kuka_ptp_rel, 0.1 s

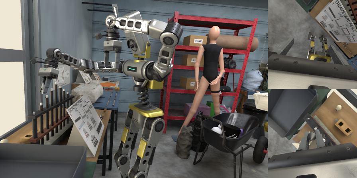R joints 87 0 -60 40 -114 84 12, 646 -12 349, 28 24 -93, 41 -91 -10, 20. L joints 146 44 -113 105 131 -98 56, 358 188 505, 0 0 -100, 0 -100 0, 110. Torso joints 465. Base. Camera 733 966 541, -55 -82 -17, -83 55 7

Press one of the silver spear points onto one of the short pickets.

R: PTP_REL {A1 -0.05, A2 -1.84, A3 -0.98, A4 -3.35, A5 -0.88, A6 -1.11, A7 -1.01}
R: GRIP(0.0)
L: PTP_REL {A1 0.00, A2 0.06, A3 -0.01, A4 0.02, A5 -0.02, A6 0.00, A7 -0.03}
